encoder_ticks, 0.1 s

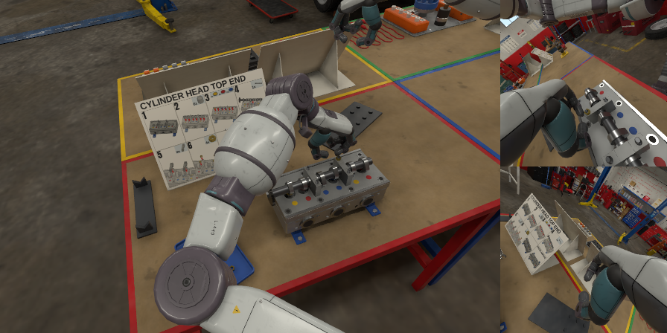R joints 151 51 -87 92 89 -82 31, 805 -259 356, -1 0 -100, 98 20 -1, 13, tips 24 35 134, 26 82 135, 9 55 92. L joints 126 31 -77 97 119 -77 -45, 664 -54 151, -1 -1 -100, 37 93 -1, 6, tips 24 -40 133, 26 -77 136, 9 -55 92. Torso joints 324. Base. Camera 304 428 752, 58 -35 -73, -59 -80 -9
3770,2629,1056,3093,3066,1116,2402,13,24,35,134,26,82,135,9,55,92,3479,2402,1174,3156,3405,1177,1539,6,24,-40,133,26,-77,136,9,-55,92,324,0,0,2048

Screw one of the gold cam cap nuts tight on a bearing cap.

3768,2628,1056,3089,3065,1118,2400,13,24,34,134,25,83,135,9,55,92,3476,2404,1178,3157,3403,1173,1528,6,24,-39,133,26,-75,134,9,-54,92,325,-2,0,2048
